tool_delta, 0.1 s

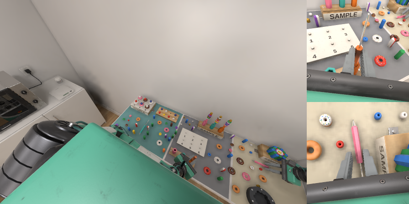R 733 768 127, -27 88 39, 46 -24 85, 22. L 240 680 155, 78 43 46, 51 0 -86, 13. Base. Camera 791, 0 75 67, 100 0 0

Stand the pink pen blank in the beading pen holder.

R498500503500500500500 L500500500500500500494 B500500500
